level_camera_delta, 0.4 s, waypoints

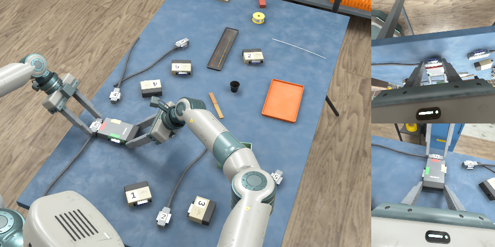R -148 1177 948, -67 71 22, 32 0 95, 70. L -289 1171 993, 61 76 -21, 33 0 94, 59. Base. Camera 1199, 1 76 65, 100 -1 0

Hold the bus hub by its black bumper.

R500500499500499501515 L501501500500500501510 B500500500
